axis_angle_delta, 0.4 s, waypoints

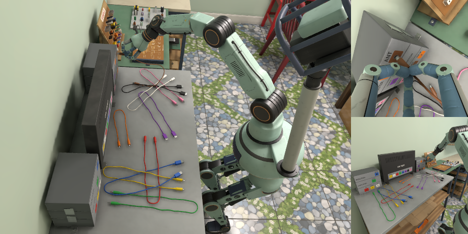R 598 -409 141, 68 0 -73, -73 0 -68, 1, tips 0 -8 131, 8 2 134, -8 2 134. Base. Camera 481 931 1123, -9 -68 -73, -100 4 9

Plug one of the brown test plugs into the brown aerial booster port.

position: 0.6 0.4 -0.4; rotation: -0.59 -0.65 -0.49 0.2; gripper: 0.0; thumb: 0.0 0.4 -0.3; index: -1.4 -0.6 -1.0; middle: 1.4 -0.5 -1.0
base: 0.0 0.0 0.0
